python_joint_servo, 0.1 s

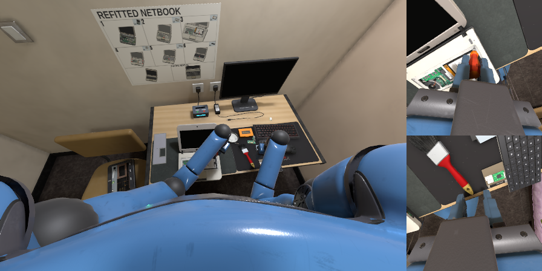R joints 28 -5 115 0 -110 -18, 357 -363 855, 0 1 -100, -18 -98 -1, 32. L joints -45 19 86 0 -105 4, 409 -117 861, 0 1 -100, -65 -76 -1, 20. Torso joints 705. Base. Head -5 60. Camera 96 -5 1614, 50 -4 -87, -8 -100 0
right.servo_j([0.492, -0.087, 2.007, 0.004, -1.927, -0.306])
right.gripper.move(0.032)
left.servo_j([-0.793, 0.330, 1.501, -0.007, -1.835, 0.078])
left.gripper.move(0.020)
torso.move(0.705)
base.move(0.000, 0.000, 0.000)
head.move(-0.081, 1.051)

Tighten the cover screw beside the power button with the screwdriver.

right.servo_j([0.492, -0.086, 2.005, 0.004, -1.928, -0.305])
left.servo_j([-0.791, 0.327, 1.492, -0.004, -1.828, -0.403])
left.gripper.move(0.000)
